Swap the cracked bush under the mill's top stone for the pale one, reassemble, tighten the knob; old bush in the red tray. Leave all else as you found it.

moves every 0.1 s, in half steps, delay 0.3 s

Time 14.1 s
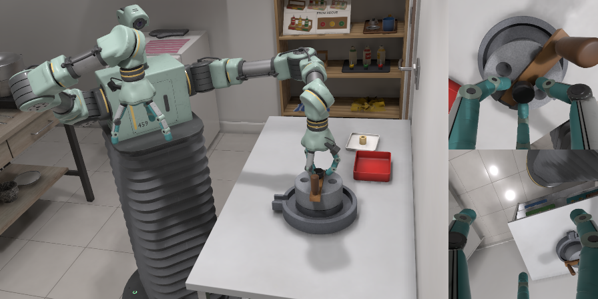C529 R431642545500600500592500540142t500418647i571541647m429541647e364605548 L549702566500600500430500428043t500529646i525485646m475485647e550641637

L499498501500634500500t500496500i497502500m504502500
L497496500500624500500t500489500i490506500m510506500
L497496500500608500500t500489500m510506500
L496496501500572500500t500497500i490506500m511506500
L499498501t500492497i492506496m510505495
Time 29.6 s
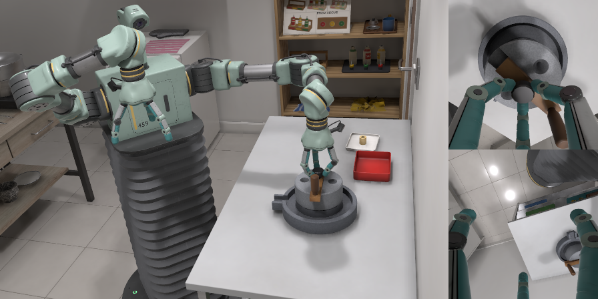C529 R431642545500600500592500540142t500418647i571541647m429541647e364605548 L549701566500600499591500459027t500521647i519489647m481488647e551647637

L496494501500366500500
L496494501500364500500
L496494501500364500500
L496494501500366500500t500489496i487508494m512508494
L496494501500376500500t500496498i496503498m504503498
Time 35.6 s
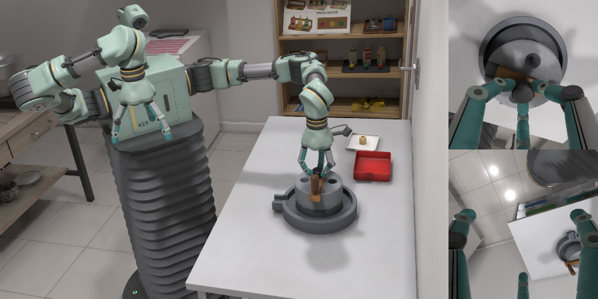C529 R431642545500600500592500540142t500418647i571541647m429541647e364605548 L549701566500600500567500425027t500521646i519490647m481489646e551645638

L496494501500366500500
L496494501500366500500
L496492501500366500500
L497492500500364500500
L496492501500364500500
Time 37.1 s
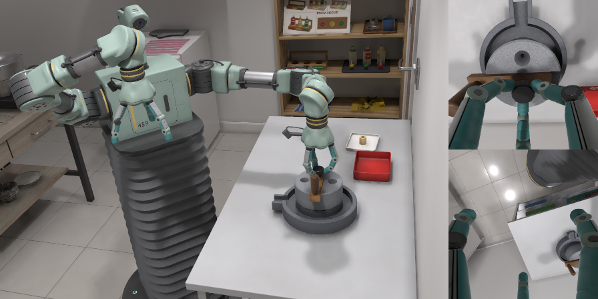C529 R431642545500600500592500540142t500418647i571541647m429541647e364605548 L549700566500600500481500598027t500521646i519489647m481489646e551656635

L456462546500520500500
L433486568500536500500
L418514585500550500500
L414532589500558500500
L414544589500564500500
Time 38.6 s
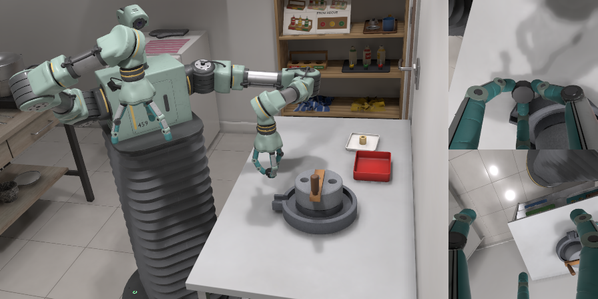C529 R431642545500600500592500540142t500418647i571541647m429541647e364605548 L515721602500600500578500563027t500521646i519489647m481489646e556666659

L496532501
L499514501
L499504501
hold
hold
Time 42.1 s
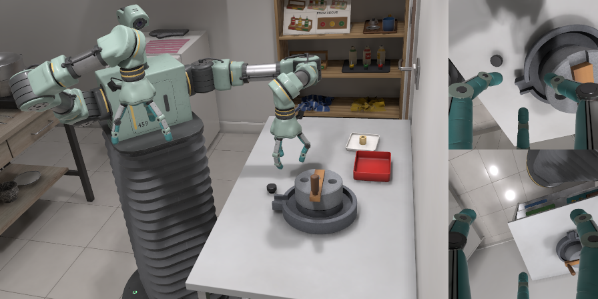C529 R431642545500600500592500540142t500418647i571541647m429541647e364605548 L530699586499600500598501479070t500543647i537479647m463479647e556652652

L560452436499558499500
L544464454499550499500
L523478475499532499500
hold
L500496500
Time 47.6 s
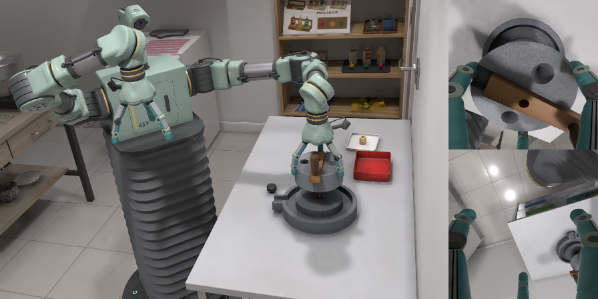C529 R431642545500600500592500540142t500418647i571541647m429541647e364605548 L549694567500600500569500428135t500577647i564463647m436462646e551644638

L393500445
L389514443
L389520443
L390522445
L393524445
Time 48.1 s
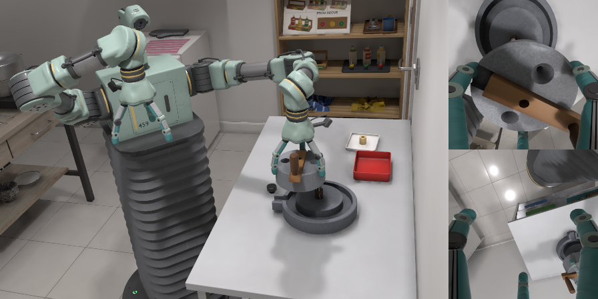C529 R431642544500600500592500540142t500418647i571541647m429541647e364605548 L531689556500600500569500428135t500577647i564463647m435462646e546639627

L393526445
L399532448
L403536452
L421548462
L440562472
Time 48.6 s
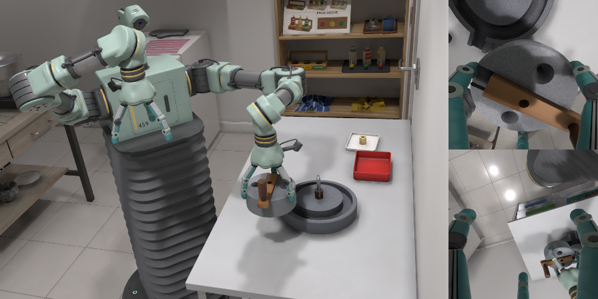C529 R431642544500600500592500540142t500418647i571541647m429541647e364605548 L508699543500600500569500428135t500577647i564463647m435462646e536645610

L466572485
L486576497
L497566503
L500550506
L499528504
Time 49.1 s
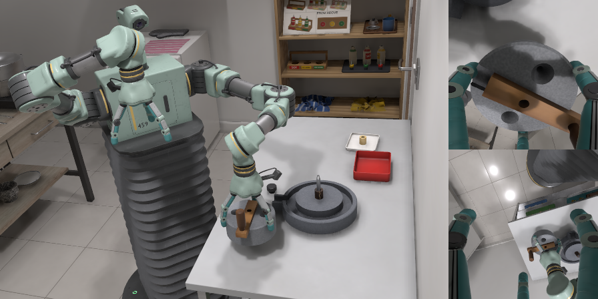C529 R431642544500600500592500540142t500418647i571541647m429541647e364605548 L494716535500600500569500428135t500577647i564463647m435462646e525655599

L499510504
L497496503
hold
hold
hold
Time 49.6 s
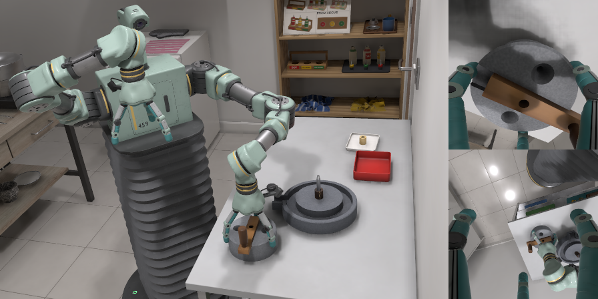C529 R431642544500600500592500540142t500418647i571541647m429541647e364605548 L494728535500600500569500428135t500577647i564463647m436462646e525665600

L499482504
hold
hold
hold
hold
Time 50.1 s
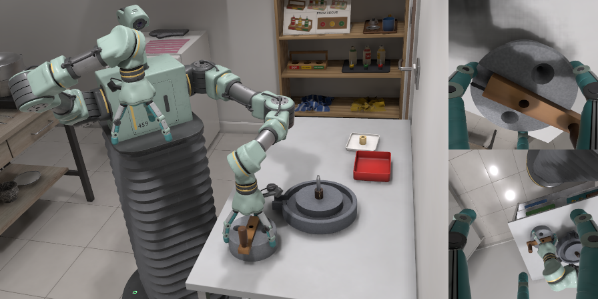C529 R431642544500600500592500540142t500418647i571541647m429541647e364605548 L494728535500600500569500428135t500577647i564463647m435462646e524664599

L499482504500500500500
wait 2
L497496503t500469505i455526499m546527499
Lt500491502i487508503m514508503
Lt500501500i501500500m499500500
Lt500502500i501499500m498499500
Lt500502500i502498500m497499500
Lt500503500i503498501m496498500
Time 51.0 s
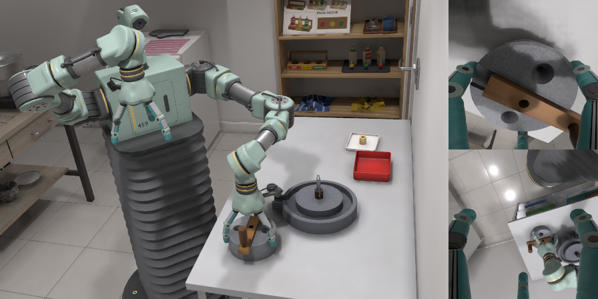C529 R431642545500600500592500540142t500418647i571541647m429541647e364605548 L494728535500600500569500428137t500579647i565463647m435461646e524665599

Lt500504499i505497500m495498500
Li503498499
Lt500499500
hold
L499492504t500503498i504498498m497498498
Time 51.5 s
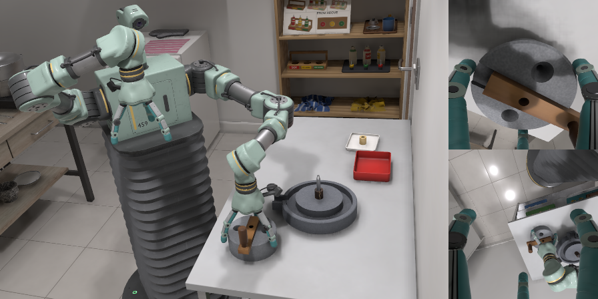C529 R431642545500600500592500540142t500418647i571541647m429541647e364605548 L494728535500600500569500428142t500584646i572459647m428458646e524664599

L499470504t500509495i508495495m493496495
L500444503i507496495m493496495
L499416501
L499398501t500490504i494504504m507504504
L500390503t500480505i490506505m512507505
L510392510t500486505i490506505
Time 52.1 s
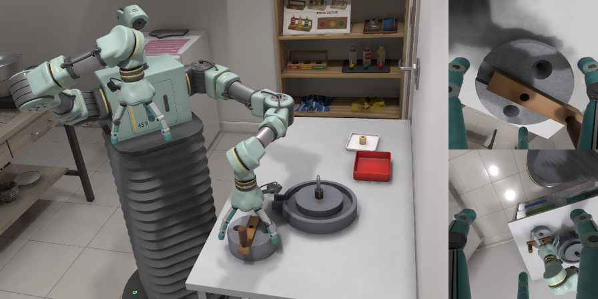C529 R431642545500600500592500540142t500418647i571541647m429541647e364605548 L494724536500600500569500428142t500591642i578455642m422455642e525662599

L536410526t500496502i491505502m508505502
L567432543t500503501i488507501m511507501
L594460556t500500499i489506500m511506500
L608480565t500495500i490505500m510506500
L614496568t500490500i490505500m510506500
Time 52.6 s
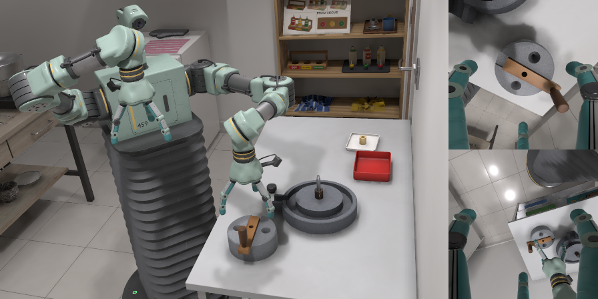C529 R431642545500600500592500540142t500418647i571541647m429541647e364605548 L496702537500600500569500428139t500576647i568461647m433461646e526647601

L615500569t500489500i490506500m510506500
L615504569t500490500i490506500m510506500
L615504569t500491500i490506500m510506500
L614504568t500492500i490506500m510506500
L607504564t500491500i496503500m504502500
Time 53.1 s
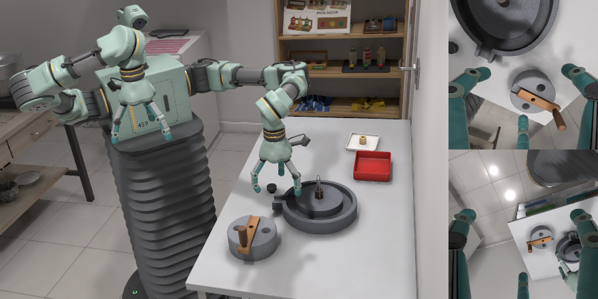C529 R431642545500600500592500540142t500418647i571541647m429541647e364605548 L519697550500600500569500428107t500567647i551470647m450471647e541644617

L586502553t500490500i496503500m504502500
L562500540t500490500
L532498522t500490500
L513498510t500496499i491505498m509505498
Lt500483496i475514492m525514492
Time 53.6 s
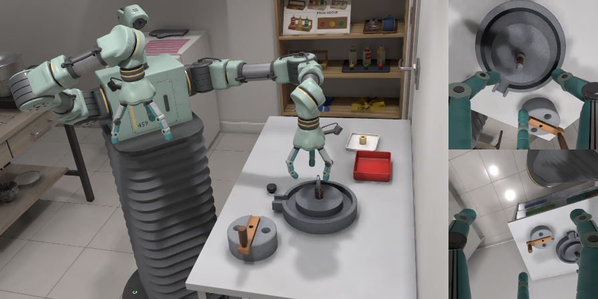C529 R431642545500600500592500540142t500418647i571541647m429541647e364605548 L544699564499600500569500428080t500553647i540477647m460477647e550644635

Lt500499500i501499500m499499500
Lt500502501
hold
hold
L496496501
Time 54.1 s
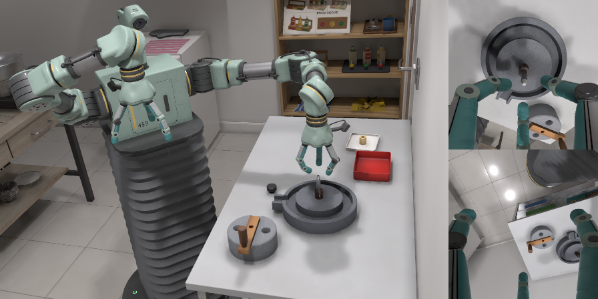C529 R431642545500600500592500540142t500418647i571541647m429541647e364605548 L549699567500600500569500428045t500537645i524486643m476486643e551644638

hold
hold
L496522499
L496550499t500496500i497502500m503502500
L496578499t500488500i490506500m510506500
L497588500t500488500i490506500m510506500
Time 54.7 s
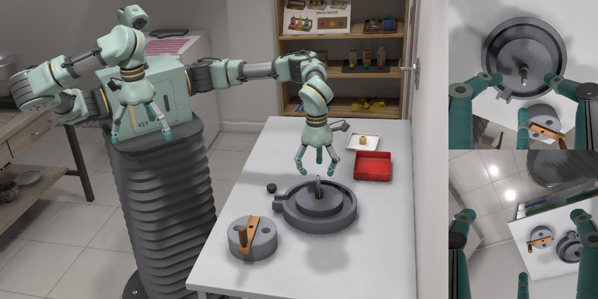C529 R431642545500600500592500540142t500418647i571541647m429541647e364605548 L549699567500600500569500428069t500543647i537479646m463479646e551644638

L499582501t500487500i490506500m510506500
L497564503t500487500i490506500m510506500
L497536503t500487500i490506500m510506500
Lt500494500i489506500m510506500
Lt500494500i495502500m504502500
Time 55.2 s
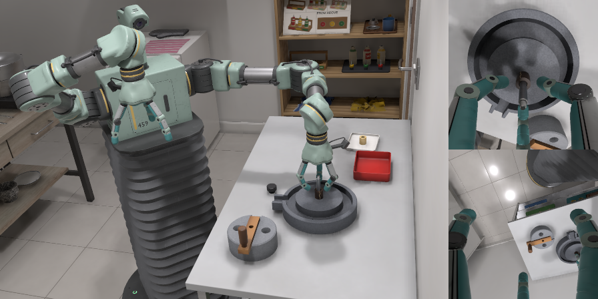C529 R431642545500600500592500540142t500418647i571541647m429541647e364605548 L548715566500600500569501428045t500529647i527485646m473484646e551653637

Lt500500499i499500500m504503500
Lt500498499i498501499m501501500
Lt500492496i490506495m508505496
Lt500487494i485509492m513507492
Li485509492m514507492
Lt500488495m513507494
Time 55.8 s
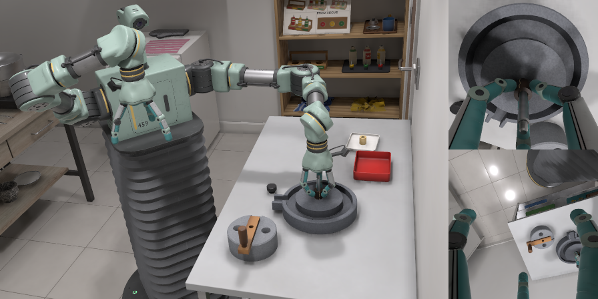C529 R431642545500600500592500540142t500418647i571541647m429541647e364605548 L548720566500600500569500428023t500520647i518490647m484491647e551655637

Lm512507494
hold
hold
L497468500
L497438500
L497406500
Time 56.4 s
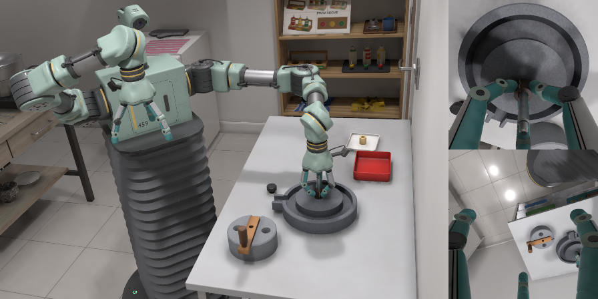C529 R431642545500600500592500540142t500418647i571541647m429541647e364605548 L548720566500600500569500428020t500518647i516491646m485491646e551655637

L499394504
L506392511
L518402521
L545438546
L568478567
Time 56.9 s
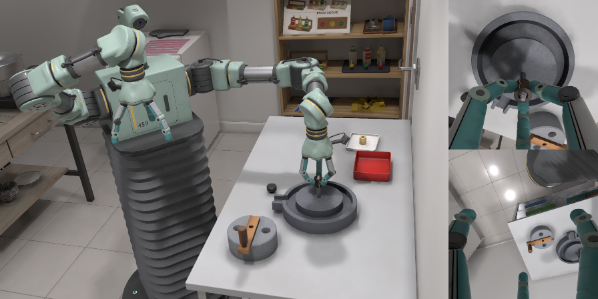C529 R431642545500600500592500540142t500418647i571541647m429541647e364605548 L548707566500600500569500428020t500518647i516491646m485491646e551648637

L587516583
L592534589
L592542589
L591546590
L589546589
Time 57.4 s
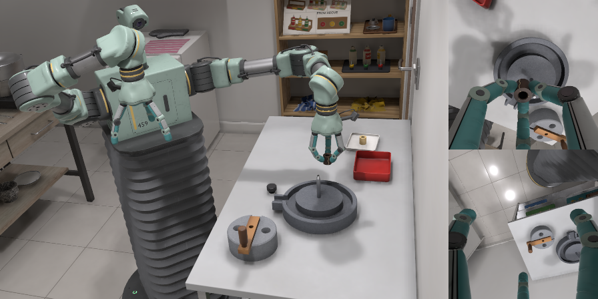C529 R431642545500600500592500540142t500418647i571541647m429541647e364605548 L557695575500600500569500428020t500518647i516491646m485491646e554642647

L589546589
L591546587
L591546587
L591546587
L585544585i487509493m513507493
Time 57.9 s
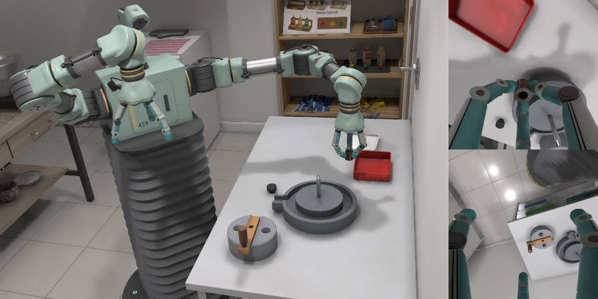C529 R431642545500600500592500540142t500418647i571541647m429541647e364605548 L581706596499600500569500428020t500518647i516491646m485491646e557648663

L571536570
L552524553
L526512530m512508493
L510502513
hold
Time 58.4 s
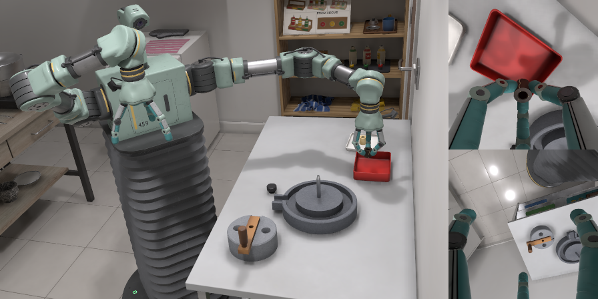C529 R431642545500600500592500540142t500418647i571541647m429541647e364605548 L601717615499600500569501428020t500518647i516491646m485491646e557653670

hold
hold
L496520501
L496546501
L497564503
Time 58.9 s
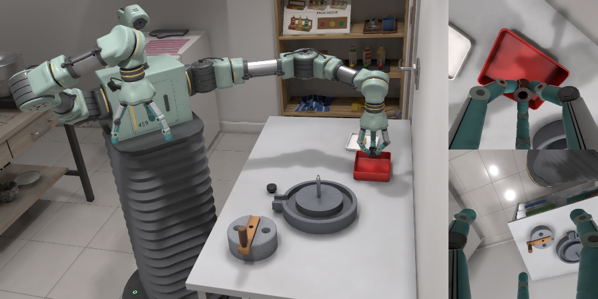C529 R431642545500600500592500540142t500418647i571541647m429541647e364605548 L605719618500600500569500428019t500518647i516491646m486491646e557653671

L499564501
L499550501
L497532503
L497514503
Li487507493m511509493
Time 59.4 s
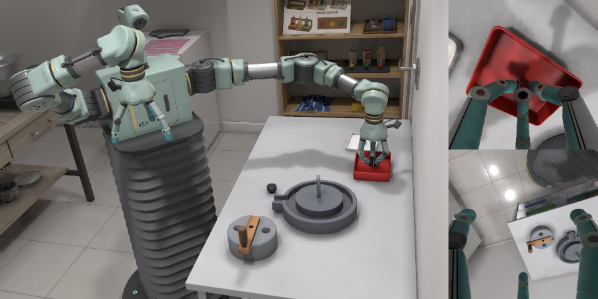C529 R431642545500600500592500540142t500418647i571541647m429541647e364605548 L605730618500600500569500428019t500518647i516492646m486491646e557657669

Lt500488495i486508493m512510493
Lt500486494i484509492m514511492
Lt500485493i482510490m516511490
Lt500488494i486509492m514509492
Lt500496499i495503498m505503498
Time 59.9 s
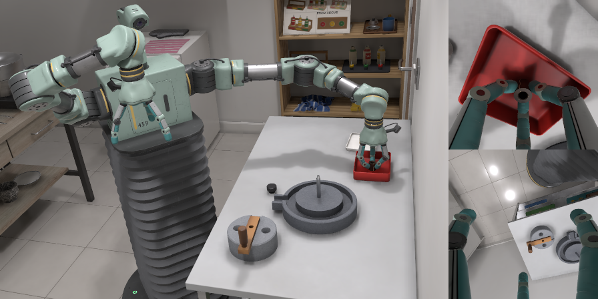C529 R431642545500600500592500540142t500418647i571541647m429541647e364605548 L605733619500600500569500428019t500518647i516491646m485492646e557659669

L496498501t500501500i501500500m499500500
Lt500502500i502499500m498499500
Lt500503500i503499500m497498500
Lt500503500
Li502499500
Lt500502500m499499500
L496490501t500503500i503498500m497498500
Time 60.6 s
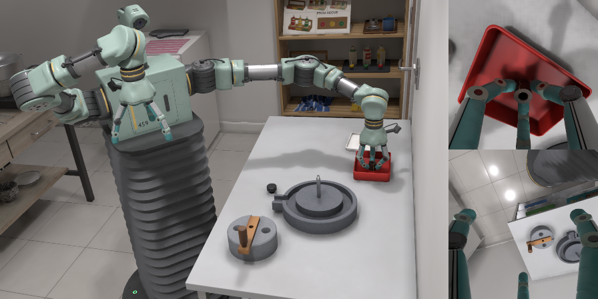C529 R431642545500600500592500540142t500418647i571541647m429541647e364605548 L605734619500600500569500428026t500521647i519489647m482490646e557659669

L496468501t500511500i510494500m489494500
L497444506t500512499i511494500m488493500
L500426528i508495500m491495500
L502426557t500504500
L503446589
L504468613
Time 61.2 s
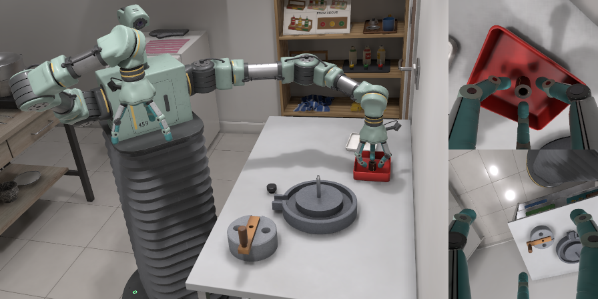C529 R431642545500600500592500540142t500418647i571541647m429541647e364605548 L605730619500600500569500428047t500532647i527484647m473485646e557658670

L507488627500502500500
L507498630
L507504630
L505506626
L504504605
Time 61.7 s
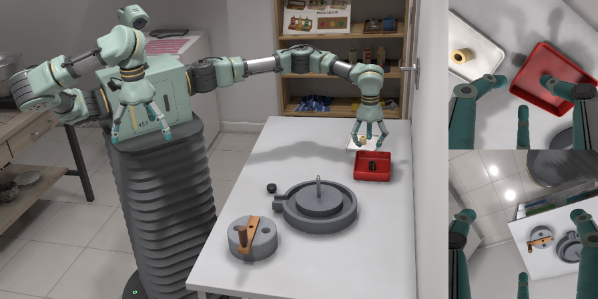C529 R431642545500600500592500540142t500418647i571541647m429541647e364605548 L606720638500600500569500428056t500536647i531482647m469482646e555654687

L502502576
L499500542
L498498518
hold
hold
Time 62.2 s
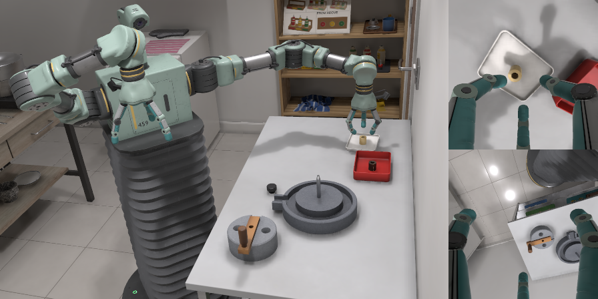C529 R431642545500600500592500540142t500418647i571541647m429541647e364605548 L608721663500600500569500427056t500536647i531482647m469482646e550655703

hold
L501522504
L504548507t500495500i496502500m503502500
L504562507t500488500i490506500m510506500
L501556504t500488500i490506500m510506500
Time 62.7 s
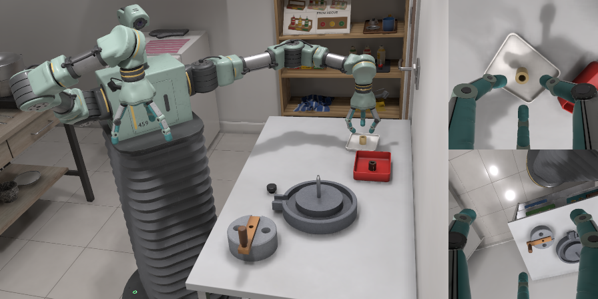C529 R431642545500600500592500540142t500418647i571541647m429541647e364605548 L609721665500600500569500427056t500536647i531482647m469482646e550655704

L499534501t500487500i489506500m510506500
L496514501t500489500i490506500m511506500
L496500501t500494500i495503500m504502500
Lt500497500m502501500
Lt500494497i492505496m507504496
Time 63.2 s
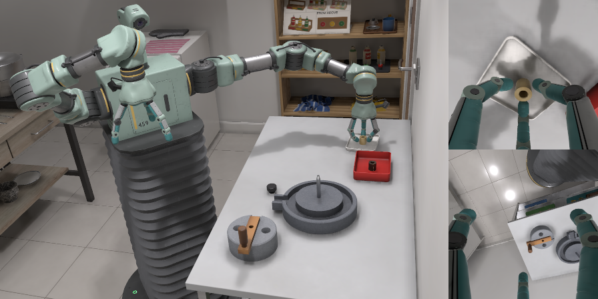C529 R431642545500600500592500540142t500418647i571541647m429541647e364605548 L610733666500600500569500427031t500522647i521488647m479488647e551656702

Lt500488494i485509492m515508492
Lt500484491i480512487m520511488
Lt500485492i481511488m519511489
Lt500486493
hold
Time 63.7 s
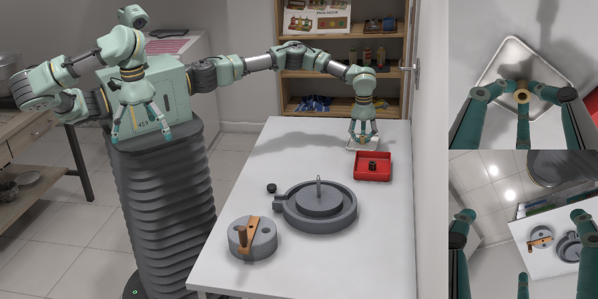C529 R431642545500600500592500540142t500418647i571541647m429541647e364605548 L610733666500600500569500427020t500516647i516490647m483490646e551656702

hold
L497468500
L496440499
L486418480
L471414459
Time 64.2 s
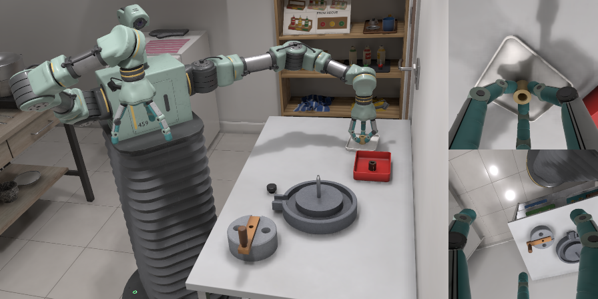C529 R431642545500600500592500540142t500418647i571541647m429541647e364605548 L610733666500600500569500427019t500516646i515490646m483491646e551656702

L454424430
L443438410
L435454396
L432464390
L428470389
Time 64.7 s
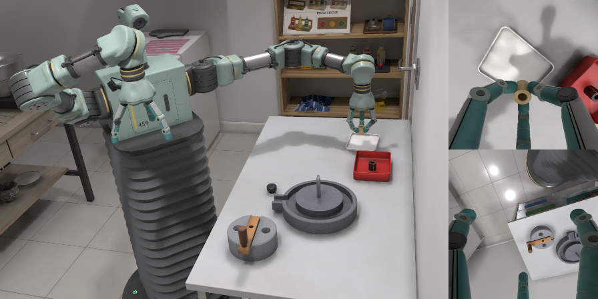C529 R431642545500600500592500540142t500418647i571541647m429541647e364605548 L607720661500600500569499427019t500516646i515490646m483491646e550654704

L428470389i483512489m520509489
Re503500500 L426470387e519490431
L428470386
L428470386
L428472386
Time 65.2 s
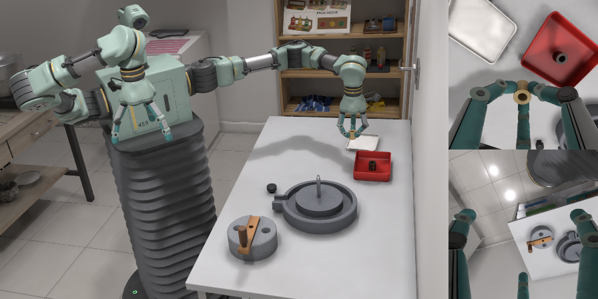C529 R431642545500600500592500540142t500418647i571541647m429541647e364605548 L591711635500600500569500427019t500516646i515490646m483491646e553653695

L428472386
L426472387
L428472389
L428470389
L429472387
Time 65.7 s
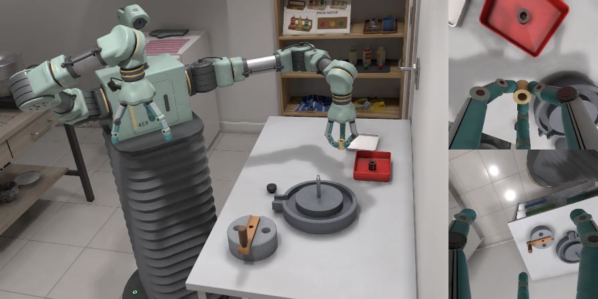C529 R431642545500600500592500540142t500418647i571541647m429541647e364605548 L575705610500600500569500427019t500516646i516491646m484490646e557651678

L429472387
L429476390i481511489m518511490
L432480396
L445490414
L460500439
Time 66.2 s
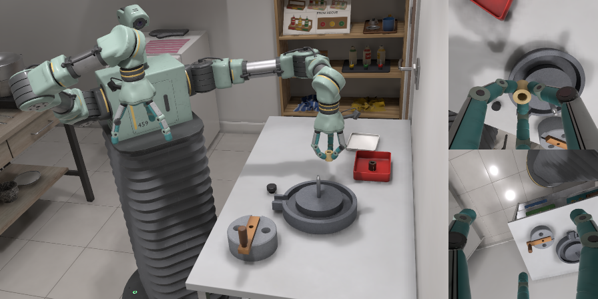C529 R431642545500600500592500540142t500418647i571541647m429541647e364605548 L560699584500600500569500427019t500516646i516491646m484490646e556648654

L476504467
hold
hold
hold
hold
